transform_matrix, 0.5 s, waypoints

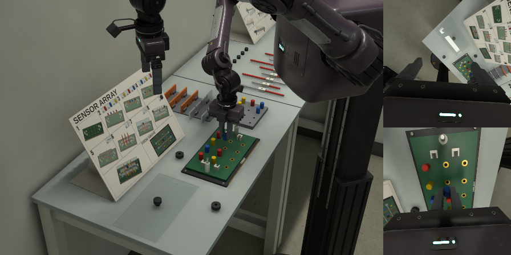R 204 -264 930, -1 -1 -100, -71 70 0, 14. L 513 -12 1335, 0 0 -100, 0 -100 0, 110. Base. Camera 764 1111 1967, -25 -79 -56, -95 30 0
right matrix: -0.704 -0.711 -0.007 0.204 -0.711 0.704 -0.006 -0.264 0.009 0.001 -1.000 0.930; gripper: 0.014
left matrix: 1.000 0.000 -0.003 0.513 0.000 -1.000 0.001 -0.012 -0.003 -0.001 -1.000 1.335; gripper: 0.110
base: 0.000 0.000 0.000

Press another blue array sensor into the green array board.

right matrix: -0.705 -0.709 -0.005 0.202 -0.709 0.705 -0.003 -0.265 0.005 0.001 -1.000 0.903; gripper: 0.000
left matrix: 1.000 0.000 -0.001 0.512 0.000 -1.000 0.000 -0.012 -0.001 0.000 -1.000 1.336
base: 0.000 0.000 -0.001
